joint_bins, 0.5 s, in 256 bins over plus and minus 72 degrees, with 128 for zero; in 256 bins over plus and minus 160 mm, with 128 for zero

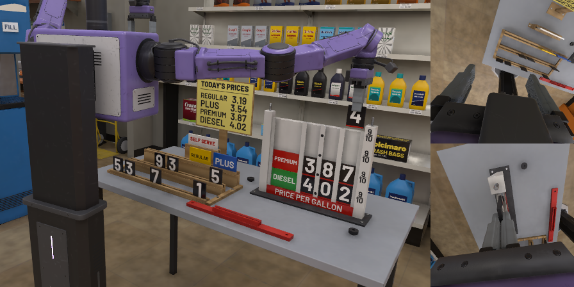R joints 96 79 101 48 -54 -130 -65, 413 -725 373, 0 0 -100, -98 18 0, 5. L joints 153 16 33 72 10 -112 61, 530 180 564, 0 0 -100, 0 -100 0, 94. Torso joints 820. Base. Camera -872 -810 558, 88 39 -26, 42 -91 4

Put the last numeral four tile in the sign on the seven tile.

119 131 122 132 126 146 119 15 128 128 128 128 128 128 128 255 128 128 128 128
